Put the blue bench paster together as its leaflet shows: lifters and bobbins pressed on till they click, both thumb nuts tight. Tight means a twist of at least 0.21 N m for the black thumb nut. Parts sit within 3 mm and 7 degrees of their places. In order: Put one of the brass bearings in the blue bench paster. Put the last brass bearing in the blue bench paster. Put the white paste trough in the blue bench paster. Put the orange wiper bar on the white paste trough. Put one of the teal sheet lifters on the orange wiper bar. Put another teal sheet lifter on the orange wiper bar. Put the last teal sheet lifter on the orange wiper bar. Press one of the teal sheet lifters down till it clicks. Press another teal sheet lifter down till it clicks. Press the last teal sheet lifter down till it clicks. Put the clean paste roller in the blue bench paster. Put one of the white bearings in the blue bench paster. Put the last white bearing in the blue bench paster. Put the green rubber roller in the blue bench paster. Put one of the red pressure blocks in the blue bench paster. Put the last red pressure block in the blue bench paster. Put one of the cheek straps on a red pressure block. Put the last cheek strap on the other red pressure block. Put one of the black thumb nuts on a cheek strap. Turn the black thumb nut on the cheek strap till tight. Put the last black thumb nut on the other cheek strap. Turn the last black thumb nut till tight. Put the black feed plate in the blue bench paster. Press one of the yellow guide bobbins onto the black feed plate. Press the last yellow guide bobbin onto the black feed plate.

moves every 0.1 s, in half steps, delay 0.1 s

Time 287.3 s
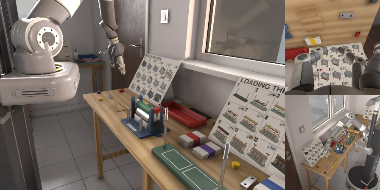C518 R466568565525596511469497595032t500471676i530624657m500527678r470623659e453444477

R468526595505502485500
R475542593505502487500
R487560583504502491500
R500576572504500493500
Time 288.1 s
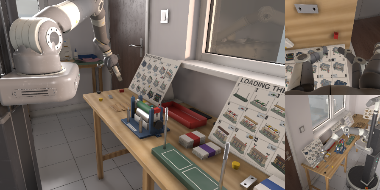C518 R460590600538592514471498596032t500471676i530624657m500527678r470623659e439479505

R509542516
R507528506
R506514501502500500500
hold
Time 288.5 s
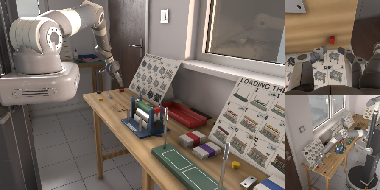C518 R461601605538591514471497596032t500471676i530624657m500527678r470623659e438490508

hold
hold
hold
R502514498
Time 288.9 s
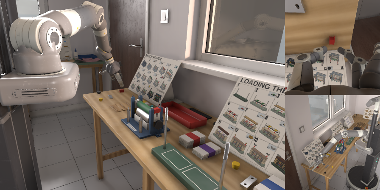C518 R461601605538591515471497596032t500471676i530624657m500527678r470623659e439490508

R502528498
R500536498e503526505
R500534500500500498500e503528505
R500526500
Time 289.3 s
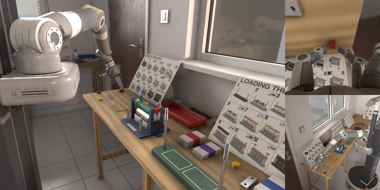C518 R462607605538591514471497596032t500471676i530624657m500527678r470623659e439493509

R500518500t500503500m500496500r500502498
R500510500t500511500m500489500
Rm500489500
Rt500511500m500490500
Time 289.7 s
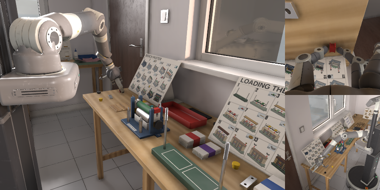C518 R462610605539591514471497596018t500477676i530624657m500519678r470622660e439497510

Rt500505499i500499501m500493498r500502498
Rt500510496i500495504m500483493r500499501
R500506500t500516492i500493506m500473486r500495504
Rt500518492i500492506m500473486r500492506
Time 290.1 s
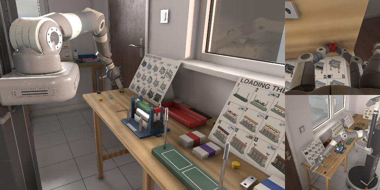C518 R462610605539591514471497596013t500479675i530621660m500516678r470620661e439497510

R500502500t500519493i500492506m500472487r500491507
R498494500t500518493i500492506m500473487r500492506
R498486500i500492505r500492505
R500474500t500513495i500492505m500480491r500495503
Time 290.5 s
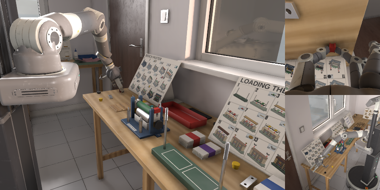C518 R462610605538591515471497596013t500480675i530612666m500516677r470611668e439496510

R502468500t500508498i500492505m500488496r500496502
R500474500i500492505r500494503
R500482500i500492504
Ri500491504m500487495r500494503
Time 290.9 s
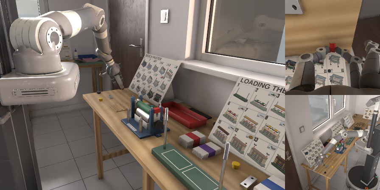C518 R462604605538591515471497596014t500479676i530603672m500517678r470604672e439492509

Ri500493503r500494503
hold
hold
R503492486500510500500i500499501r500497501
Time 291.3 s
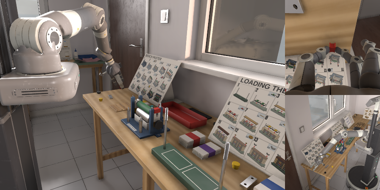C518 R462603605538591515471497596014t500479676i530595676m500517678r470597675e439491509

R508484473500520500500
R510480463500528500500t500509496m500485494
R512482458500534500500t500511496m500482493
R512486456500534500500t500513495m500479491
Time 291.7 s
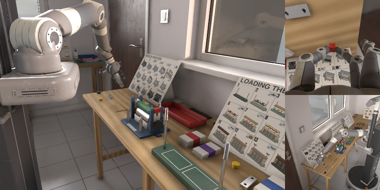C518 R464600597541591507491496600014t500480676i530595676m500517678r470595676e439486507

R512486454500536500500t500515494m500477489
R512486454498536500500t500517493m500474488
R512486454498536500500t500518492m500472486
R512486454498536500500
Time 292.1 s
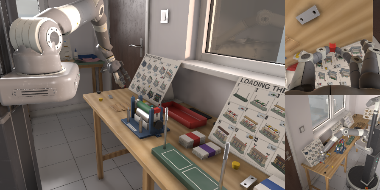C518 R467597586541591496518496598013t500480675i530595676m500516678r470595676e439481506

R514484454498534500500
R514486456500534502500
R514486456500536502500
R514486454498536500500
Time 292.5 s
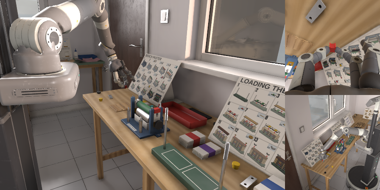C518 R469594578538591487541496591013t500480675i530594676m500516678r470595676e441478504

R512488454498536500500
R514486454498536500500e519486488
R514484454498534500500
R514486454500534500500
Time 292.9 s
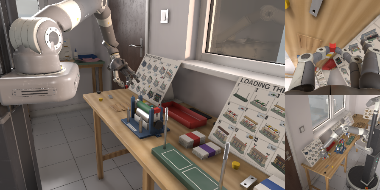C518 R473591566533591475567496574013t500480675i530594676m500516678r470595676e445473501

R512486456500536500500
R514486454498536502500
R517486453498534502500
R514486454500534500500
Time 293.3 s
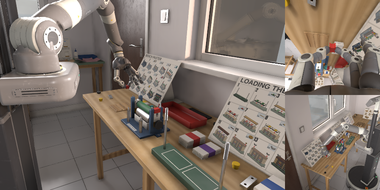C518 R475588556526591468583497556013t500480675i530594676m500516678r470595676e447470498

R514486454500536500500t500515494m500475489r500499500
R514486454500536500500t500517493m500473487
R515486452498536502500m500472486
R515486452498534502500r500501500
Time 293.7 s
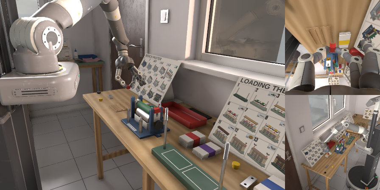C518 R478585546516591462595496531013t500480675i530594676m500516678r470594676e452464494

R517486453500534500500
R516486454500536500500
R514486454500536500500
R515486452498536502500
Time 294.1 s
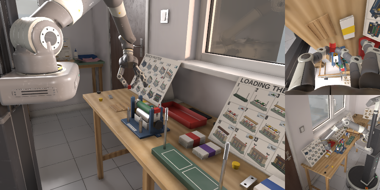C518 R482582534504591459600496501013t500480675i530594676m500516678r470595676e457458487

R515484452498534502500t500515494m500475489r500499500
R515486452500534500500t500517493m500473487
R514486454500536500500t500515494m500475489e524480466
R515486452500536500500t500510496i500499501m500483493r500499500
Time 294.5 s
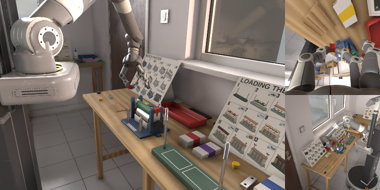C518 R485578524492591459596496473013t500480675i530594676m500516678r470594676e461453480

R517486453500534500500t500511496i500499500m500481492
R515486452500534502500t500513495m500478490r500501500
R515486452498536502500t500512496m500480492r500501500
R517486453498536500500t500508497m500487495
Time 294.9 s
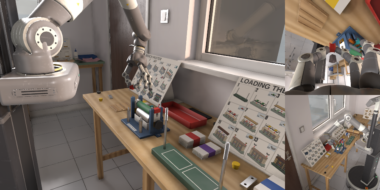C518 R488576514483591462587496451013t500480675i530593677m500516678r470594676e464449474

R515488452500534500500t500510497i500501500m500484494
R513488450500534500500t500512496m500481492
R515488450500536500500t500508497m500487495
R515488452500536502500
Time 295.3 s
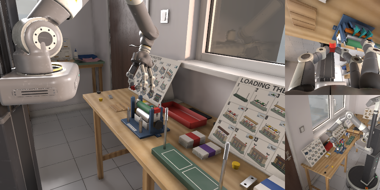C518 R491573503474591468571496429014t500480676i530594676m500517678r470594676e466445467

R512492454500532502500t500510496m500484493
R510506463500526500500t500512496m500481492
R507520477500518500500t500511496m500483493
R505526489t500508497m500487495
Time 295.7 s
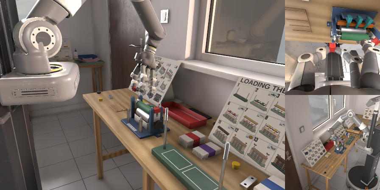C518 R493573495467591475553496415014t500480676i530594676m500516678r470594676e468441460

R501522496
R500512500
R500504500
hold
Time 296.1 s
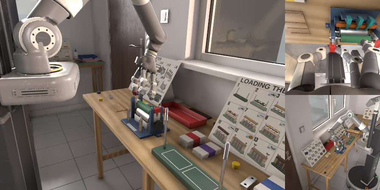C518 R493577494466591476551496414014t500479676i530594676m500517678r470594676e470443461

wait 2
R500506498500502498500
R500514498
R500516498
R500516500
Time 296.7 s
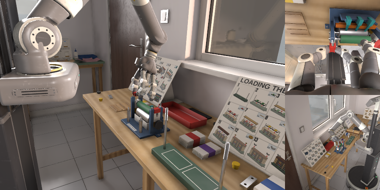C518 R494579494467591476551496414014t500479676i530594676m500517678r470594676e470444461

R500516500
R500516500500500498500
R500516500
R498514500
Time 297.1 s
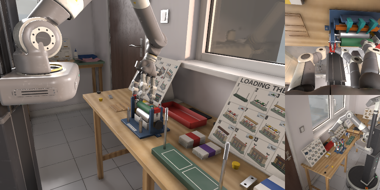C518 R494582494467591476550496414014t500479676i530594676m500517678r470594676e471445462

hold
Rt500509497m500485494
Rt500511496m500482493r500501500
Rt500513495m500479491
Rt500510496m500483493
Rt500503499m500494498r500499500
Rt500499500m500501500
Rt500498500m500502500
R500500498t500496500m500503500
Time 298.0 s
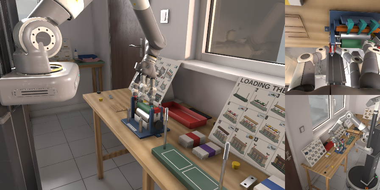C518 R493584494467592476550496414016t500479676i530594676m500518678r470594676e472446463

R500490498t500495500m500504500
R500476498t500494500i500515492m500506500r500514493
R500464500t500497500i500517491r500520489
R500460500i500517490m500503500
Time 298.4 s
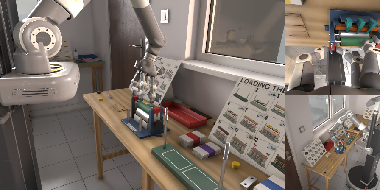C518 R494579493467592476550496414027t500473676i530605671m500524678r470605671e470443461

R500468500i500516489r500516489
R500478500i500514490r500513490
R500490500i500510492
Ri500505496
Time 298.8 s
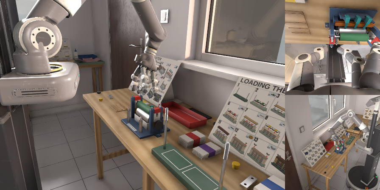C518 R494574493468592476550496414028t500473676i530622659m500525678r470622659e468441460

Ri500503497r500503498
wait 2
Rt500491504m500509503
Rt500471507m500531506
Rt500448504m500552503
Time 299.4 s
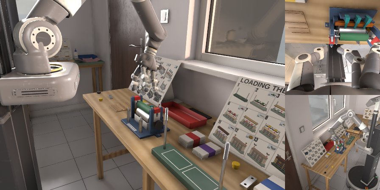C518 R494574493467591476550496414031t500472676i530622659m500526679r470625657e468441460

Rt500444497m500553497
Rt500460495m500538494
hold
Rt500488496
